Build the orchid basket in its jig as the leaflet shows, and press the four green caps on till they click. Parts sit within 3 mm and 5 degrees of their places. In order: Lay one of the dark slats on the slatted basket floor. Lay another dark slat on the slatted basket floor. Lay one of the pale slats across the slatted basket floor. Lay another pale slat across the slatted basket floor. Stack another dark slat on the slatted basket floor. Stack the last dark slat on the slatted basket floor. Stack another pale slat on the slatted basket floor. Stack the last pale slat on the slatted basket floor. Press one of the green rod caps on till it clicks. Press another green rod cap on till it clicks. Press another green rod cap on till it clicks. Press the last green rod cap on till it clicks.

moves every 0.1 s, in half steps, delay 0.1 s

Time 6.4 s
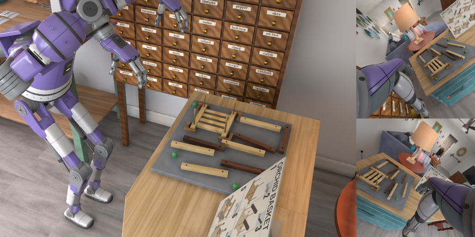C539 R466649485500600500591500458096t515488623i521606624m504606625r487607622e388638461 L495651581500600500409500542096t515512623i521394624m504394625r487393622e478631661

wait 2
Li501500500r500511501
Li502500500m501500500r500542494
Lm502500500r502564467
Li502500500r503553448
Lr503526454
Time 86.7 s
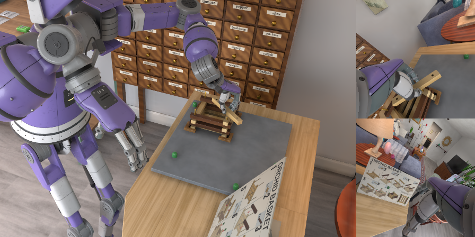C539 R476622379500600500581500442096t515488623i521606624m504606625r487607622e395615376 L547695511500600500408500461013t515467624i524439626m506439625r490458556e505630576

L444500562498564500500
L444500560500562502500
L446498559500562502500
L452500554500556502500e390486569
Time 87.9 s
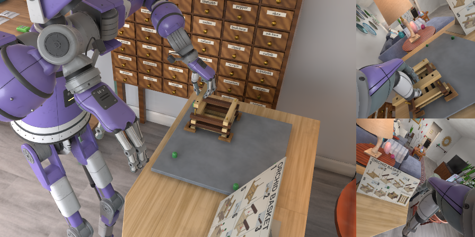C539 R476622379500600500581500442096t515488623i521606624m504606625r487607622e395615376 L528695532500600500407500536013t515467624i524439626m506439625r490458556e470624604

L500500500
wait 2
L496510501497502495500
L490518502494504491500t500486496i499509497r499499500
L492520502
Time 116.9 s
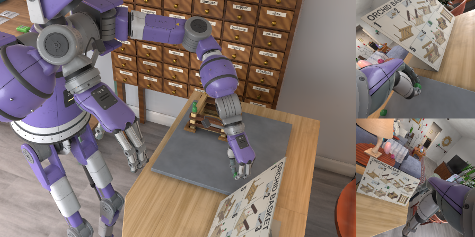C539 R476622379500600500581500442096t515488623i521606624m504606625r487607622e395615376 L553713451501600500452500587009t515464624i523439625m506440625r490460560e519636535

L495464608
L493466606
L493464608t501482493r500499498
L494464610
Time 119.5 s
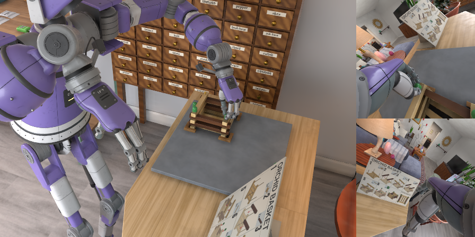C539 R476622379500600500581500442096t515488623i521606624m504606625r487607622e395615376 L550701508500600498452502587009t515464624i524440625m506440625r489456555e497629586

L500514500
L500514502
L500516502
L500516500
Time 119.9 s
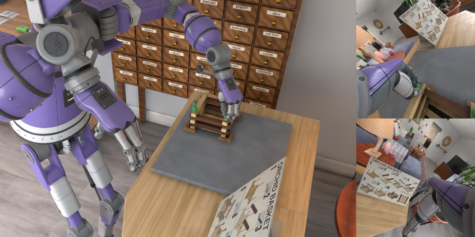C539 R475622379500600500581500442096t515488623i521606624m504606625r487607622e395615376 L550702508501600498451503587009t515465624i524441625m506441624r489456555e497629586

L500516502
L498516502
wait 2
L500510502t502485495i499506498m500506498
L500504502t501495499i500502500m500502500
L500502502t500501500i500499500m500499500
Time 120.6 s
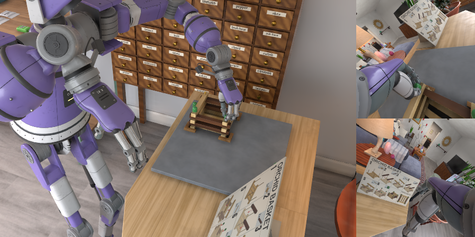C539 R475622379500600500581500442096t515488623i521606624m504606625r487607622e395615376 L550702508501600498451503587009t515465624i524441625m506441624r489456555e497629586

L500502502t500501500i500499500
L498500500t500502500i500498500m500498500
L498494500t500502500i500498500m500498500
L500482500t500506500i500494500m500494500r500501502
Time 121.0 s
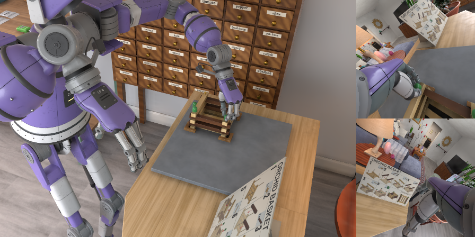C539 R476622379500600500581500442096t515488623i521606624m504606625r487607622e395615376 L550702508501600498452502587014t515468624i524439625m506439625r489456555e497629586

L503470497500498500500t500507500i499493500m500492500r500502505
L520470481500490500500m500494500r501503506
L542480458500480500500r501502507e535490464
L560500439502470500500r500501505
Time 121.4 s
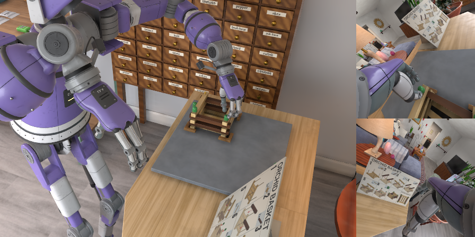C539 R475622379500600500581500442096t515488623i521606624m504606625r487607622e395615376 L553696506501600498447502585027t515474624i524432625m506431625r490459561e500628583

L572516429502466500500r500500504
L573532424500464500500
L573538424500462500500
L572538429500464500500r500500501
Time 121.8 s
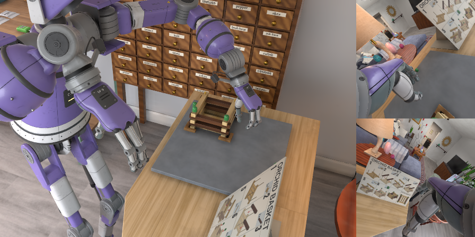C539 R476622379500600500581500442096t515488623i521606624m504606625r487607622e395615376 L568701490500600499428501569028t515475624i524431625m506431625r490460565e512628564

L572538427502464500500m500500501
L570540429502464498500
L567538432502466498500e518530377
L555532445500472500500e506526390
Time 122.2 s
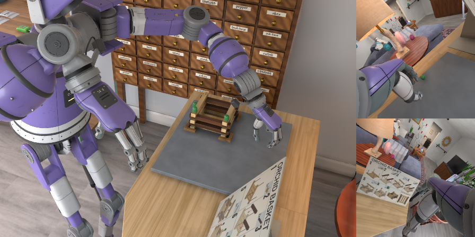C539 R476622379500600500581500442096t515488623i521606624m504606625r487607622e395615376 L584709475500600500412500547028t515475624i524431625m506431626r490460566e519634538

L540522460500480498500
L520516479500488498500
hold
hold
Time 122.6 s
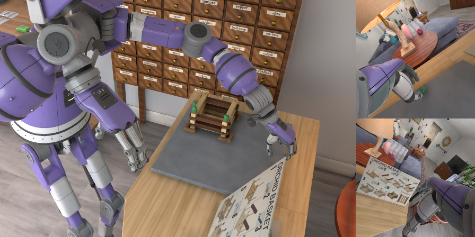C539 R476622379500600500581500442096t515488623i521606624m504606625r487607622e395615376 L591712468500600500406500535028t515475624i524431625m506431626r490460566e519638527

hold
hold
hold
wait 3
L504518499
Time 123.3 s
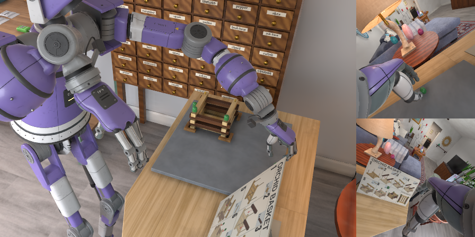C539 R476622379500600500581500442096t515488623i521606624m504606625r487607622e395615376 L591712468500600499406500535028t515475624i524431625m506431626r490460566e519638527

L506536499
L504542499
L502532498
L500522500
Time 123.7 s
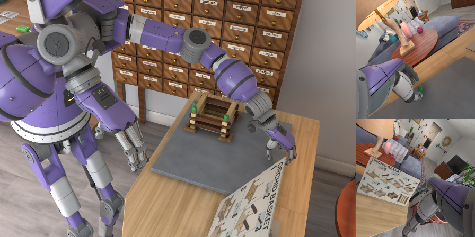C539 R476622379500600500581500442096t515488623i521606624m504606625r487607622e395615376 L591718468500600500407500536028t515475624i524431625m506431626r490460566e518642524

L500516500
hold
L500504500
L500500502502500500500
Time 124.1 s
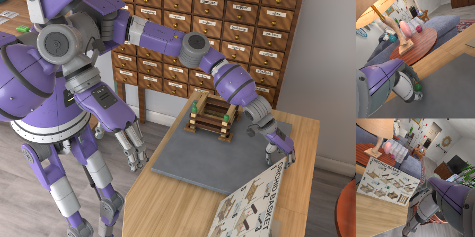C539 R476622379500600500581500442096t515488623i521606624m504606625r487607622e395615376 L591722467500600499407500535028t515475624i524431625m506431626r490460566e517644522

hold
L500500500
Lt500497500i500502500m500503500
Lt500495500i500504500m500506500
hold
